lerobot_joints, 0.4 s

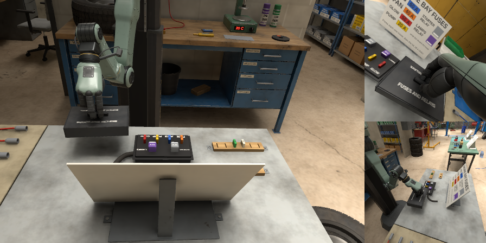R joints 10 12 131 13 -108 -13, 548 -20 159, 0 -1 -100, 98 19 0, 9, tips 20 43 149, 31 70 150, 8 71 150, -13 50 68. Torso joints 662. Camera 1318 279 665, -83 0 -56, -5 100 7
{"j1.pos": 9.8, "j2.pos": 12.3, "j3.pos": 131.5, "j4.pos": 12.6, "j5.pos": -108.3, "j6.pos": -13.0, "grip.pos": 8, "thumb_x.pos": 19.6, "thumb_y.pos": 42.6, "thumb_z.pos": 148.5, "index_x.pos": 31.1, "index_y.pos": 70.4, "index_z.pos": 149.8, "middle_x.pos": 8.1, "middle_y.pos": 70.6, "middle_z.pos": 150.1, "ring_x.pos": -13.4, "ring_y.pos": 50.4, "ring_z.pos": 67.9, "t1.pos": 661.9}

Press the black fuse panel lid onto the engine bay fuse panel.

{"j1.pos": -5.8, "j2.pos": 12.0, "j3.pos": 131.9, "j4.pos": 2.3, "j5.pos": -106.9, "j6.pos": -2.2, "grip.pos": 0, "thumb_x.pos": 21.4, "thumb_y.pos": 58.4, "thumb_z.pos": 143.1, "index_x.pos": 29.7, "index_y.pos": 62.4, "index_z.pos": 147.1, "middle_x.pos": 7.5, "middle_y.pos": 62.7, "middle_z.pos": 146.9, "ring_x.pos": -13.4, "ring_y.pos": 50.5, "ring_z.pos": 67.8, "t1.pos": 661.9}
